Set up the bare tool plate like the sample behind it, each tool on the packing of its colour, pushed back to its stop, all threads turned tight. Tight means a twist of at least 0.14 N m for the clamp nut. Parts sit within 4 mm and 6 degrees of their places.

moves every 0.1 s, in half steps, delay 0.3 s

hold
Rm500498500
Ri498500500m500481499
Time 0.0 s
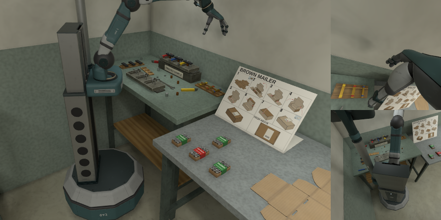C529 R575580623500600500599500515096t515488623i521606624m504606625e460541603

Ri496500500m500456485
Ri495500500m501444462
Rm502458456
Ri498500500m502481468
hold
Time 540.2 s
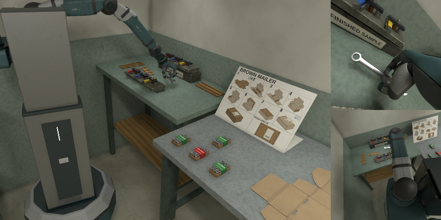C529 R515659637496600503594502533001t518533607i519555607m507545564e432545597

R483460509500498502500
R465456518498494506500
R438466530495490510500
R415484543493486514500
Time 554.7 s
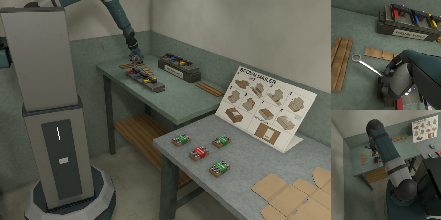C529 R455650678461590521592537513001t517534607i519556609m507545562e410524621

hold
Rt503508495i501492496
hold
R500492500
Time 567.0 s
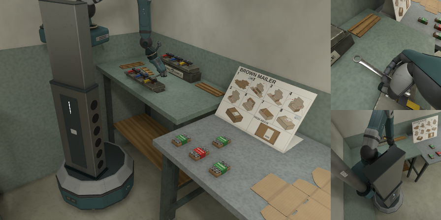C529 R502651632508586550560536428002t518533608i519555608m507545563e464509625

R502496494504510496500
R505494490506514494500
R505492490506518492500
R505494490506516494500
R502496492504512496500
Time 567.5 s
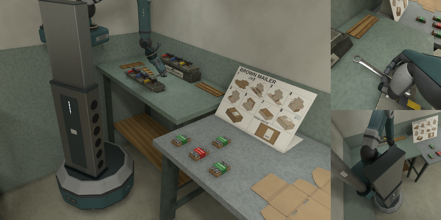C529 R503650631513585551557536426002t518533608i519555608m507545563e464510625

hold
hold
R500498500500500500500
hold
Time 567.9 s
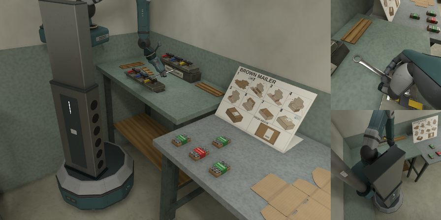C529 R504649629521582553551537422002t518533608i519555608m507545563e464510624

hold
R502498498502504498500
R502496496504508496500
R502494492504512494500
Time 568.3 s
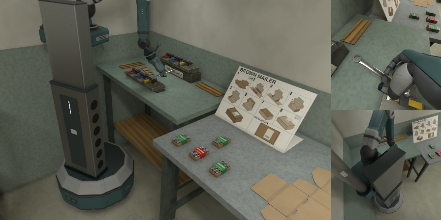C529 R504649629521582553550537422002t518533608i519555608m507545563e464509624

R502494492506512492500
R501494492504512492500
R500496494504508494500
hold
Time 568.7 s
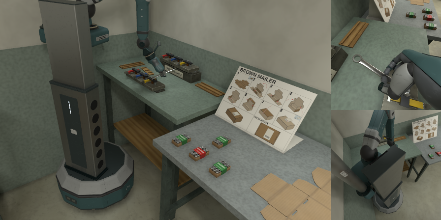C529 R504648628528580554546538420002t517533608i519555608m507545563e464510623

hold
R502496496502504496500
R500494494504508494500
R501492492507512490500
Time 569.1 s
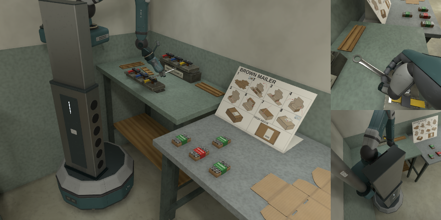C529 R504648627533577554543538418002t517533608i519555608m507545563e464510623

R501492490507514488500
R501492492507512490500
R500494494504508492500
hold
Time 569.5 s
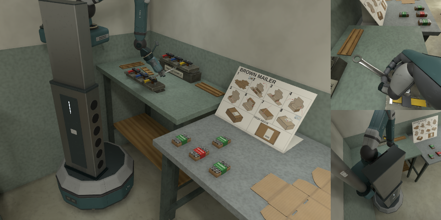C529 R505647626541574554540539417002t517533608i519555609m507545563e464510622

hold
R502498500500500500500
hold
R502498498
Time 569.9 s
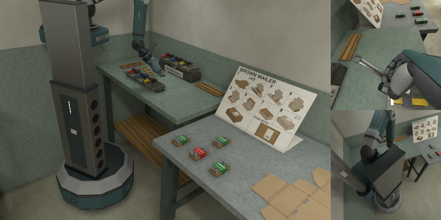C529 R505646625547570553537539416002t517533608i519555609m507545563e465511621

R500496496502504496500
R500494496504506492500
R498494496505508490500
R500494496502506492500
R500496498502504496500
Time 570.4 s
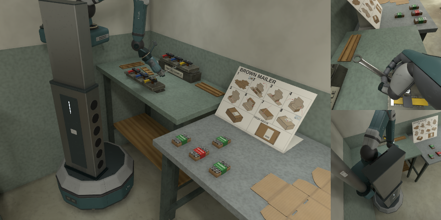C529 R504645625550569553536540415002t517533608i519555609m507545563e465511621

hold
hold
R504502502496494506500
R506506506493488512500
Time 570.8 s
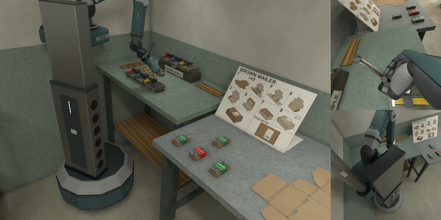C529 R504644624555565553534540415002t517534608i519555609m507545563e465513620

R505506508493486512500
R503504508493488510500
R502502504
R502500500
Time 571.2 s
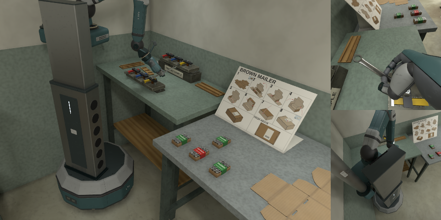C529 R505645625549569553536539416002t518534608i519555609m507545563e465512621

R502500504
R501500508500498502500
R504500504
R506500500
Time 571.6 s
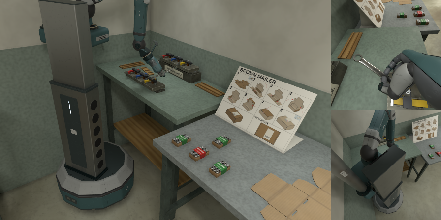C529 R505646625544572554538539416002t518533608i519555609m507545563e465511621

R508498502
R508498506500498500500
R510494507
R508492506500498500500
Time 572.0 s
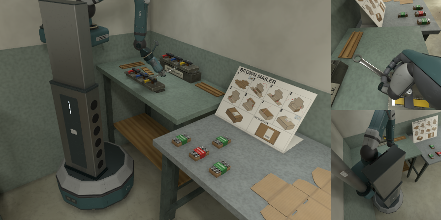C529 R506646626543572554539539417002t518534607i519555609m507545563e465511622

R506486506
R504484504
R502488502
hold
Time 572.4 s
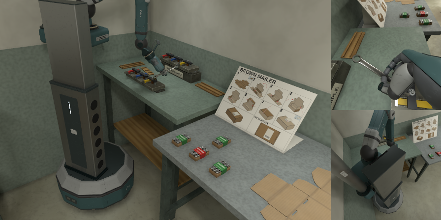C529 R508645627543572555540539417002t517534607i519555609m507545563e464510623

hold
hold
R500494502498498500500
R500490504496494502500
R497492510494488504500
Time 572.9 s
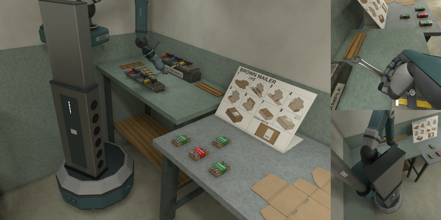C529 R508643628543572555540539417002t517534607i519555609m507545563e463508623

R495496514490482505500
R495502518488476507500
R493504520486474507500
R491506521486470507500
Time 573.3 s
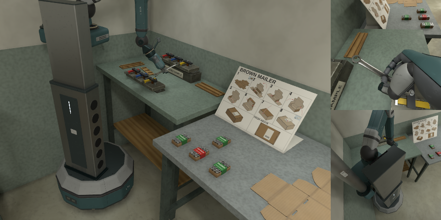C529 R508642629539574555543538418002t517534607i519555609m507545563e462506624

R491506521483470509500
R489508521485468509500
R487508521485468509500
R485508521486468507500
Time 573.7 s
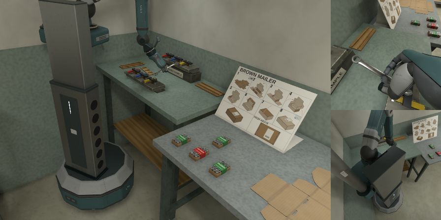C529 R506643633525581553557532424002t517534607i519555609m507545563e461505626

R485508519486468507500
R485508517486468507500
R483508517488468507500
R483506517488470507500
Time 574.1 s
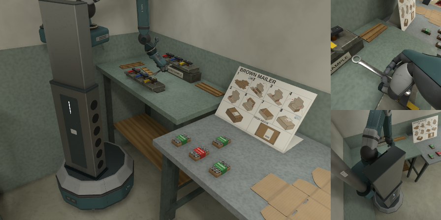C529 R502645637508588547572528436002t517534607i519555609m507545563e461505629

R481506517488470507500
R483508513490472507500
R485508511490474505500
R487508509492478505500
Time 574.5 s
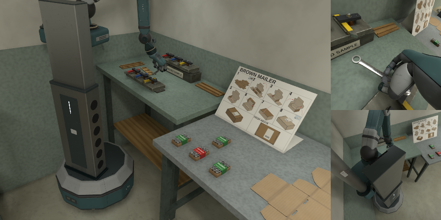C529 R498647640493593537583526451002t517534607i519555609m507545563e461505631

R488508507494484504500
R492510503498490502500
R496512502498496502500
R500508500
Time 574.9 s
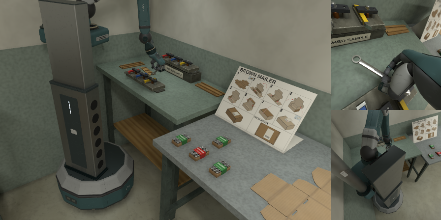C529 R494649642482595527590527466002t517534607i519555609m507545563e461505633

R500502500500500500500
hold
hold
R500504500500500498500
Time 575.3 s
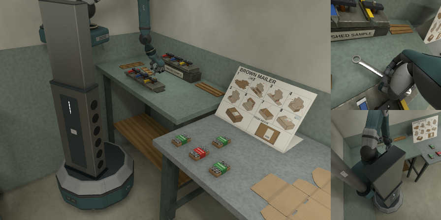C529 R493651642480595525591527470002t517534607i519555609m507545563e462507634

R500510502
R500512502500500498500
R500510500
R500506496
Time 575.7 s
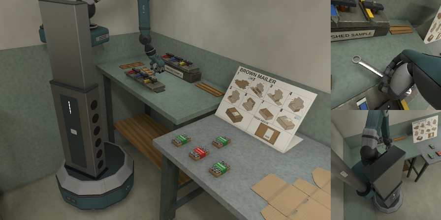C529 R493651642481595525592527470002t517534607i519555609m507545563e463507634

R502502494
R500500496
hold
R496498500
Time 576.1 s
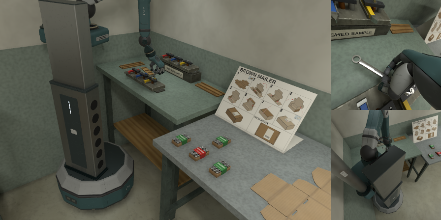C529 R493654642481595525592526470002t517534607i519555609m507545563e464509634

R496498498
hold
R502500498
R504500498
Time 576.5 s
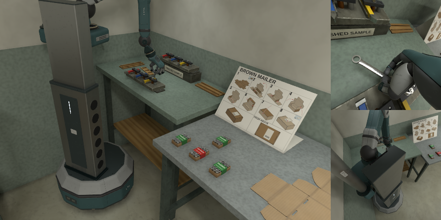C529 R493654641481595525592526470002t517534607i519555609m507545563e464509633

R504500496
R500500498500500500500
hold
R496500500
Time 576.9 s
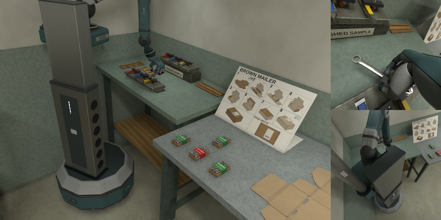C529 R493654641481595525592526470002t517534607i519555609m507545563e464509633

R496500498
R498500496
R502500496
R504500494500500500500
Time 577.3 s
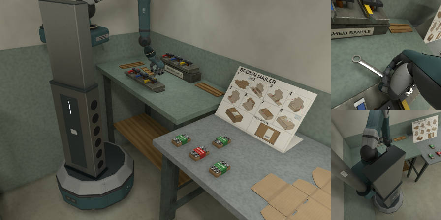C529 R493654641481595524592526470002t517534607i519555609m507545563e464509633

R502500494
R500500494
R498502494500500500500
R498502494
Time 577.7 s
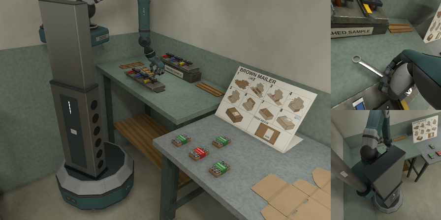C529 R493654640481595524592526469002t517534607i518555609m507545563e464509632

R498502494
hold
R500500498500500500500
hold
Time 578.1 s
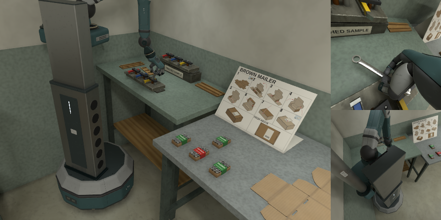C529 R493654639482595524592526469002t517534607i518555609m507545563e464510631

hold
R502498498502504498500
R506496498504510496500
R508496497506516496500
R510496495508520497500
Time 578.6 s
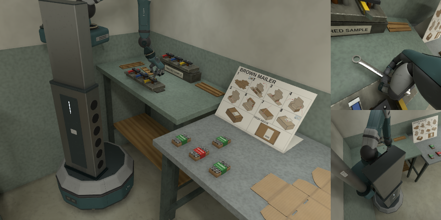C529 R493654638482595524591525469002t517534607i518555609m507545563e464510631

R510496495508518499500
R510496495506514498500
R508496497
hold
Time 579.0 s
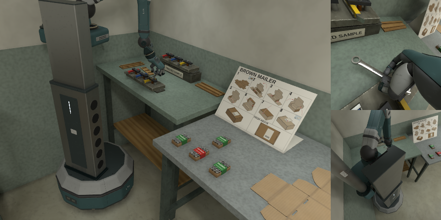C529 R495654638487594530588525459002t517534607i518555609m507545563e465510630

hold
R500500502496492500500
R496502504494486502500
R494502504494484502500
